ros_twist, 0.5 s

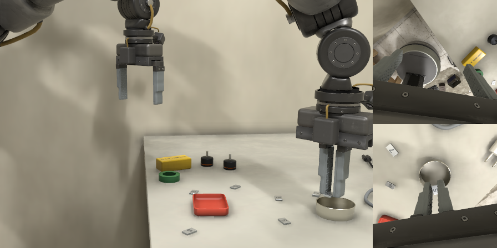R 479 -584 847, 0 0 -100, -3 -100 0, 11. L 520 -92 942, 0 0 -100, 0 -100 0, 110. Camera -164 -861 1071, 73 66 -18, 67 -74 1

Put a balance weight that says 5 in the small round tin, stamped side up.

right_twist: {linear: {x: 0.002, y: -0.004, z: -0.013}, angular: {x: 0.01, y: 0.01, z: 0.03}}
right_gripper: {position: 0.000}
left_twist: {linear: {x: 0.000, y: 0.000, z: 0.000}, angular: {x: 0.00, y: 0.00, z: 0.00}}
left_gripper: {position: 0.110}
